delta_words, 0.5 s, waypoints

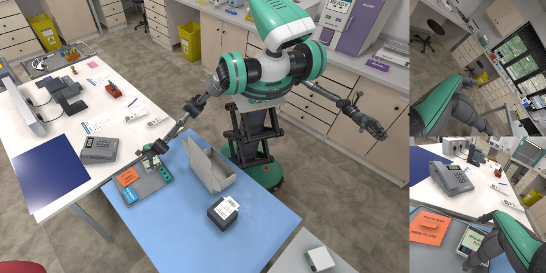R -328 1010 721, -22 97 -13, -51 0 86, 96, tips 15 -10 124, 23 100 126, 6 104 125, -10 41 66, -21 39 60. L 808 847 747, -19 5 -98, -97 -15 18, 96, tips 15 12 123, 21 -106 124, 4 -106 125, -13 -107 122, -28 -104 102. Base. Camera 1070, -1 75 66, 100 2 0

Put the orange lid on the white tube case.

R left 86 up 11 near 62 tipaway 7 ccw 10 tipright 9 close 41t500525501i500480499m500476500l501500499 L right 0 tipaway 0
